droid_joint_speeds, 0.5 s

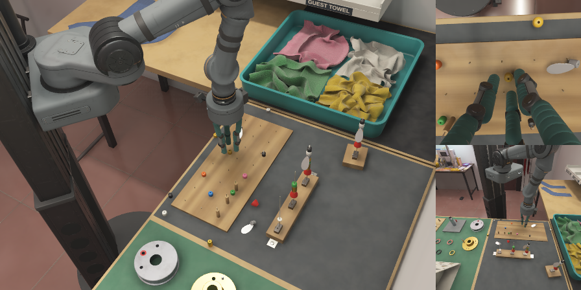R joints 38 -38 65 133 6 -21 14, 418 -98 844, 0 0 -100, 16 99 0, 26. Torso joints 905. Base. Camera 185 -996 1908, 14 64 -75, 95 -31 -9

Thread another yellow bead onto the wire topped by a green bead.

[-0.01, 0.00, 0.10, -0.06, 0.01, -0.04, 0.02, 0.79, 0.000, 0.000, 0.000, 0.000]
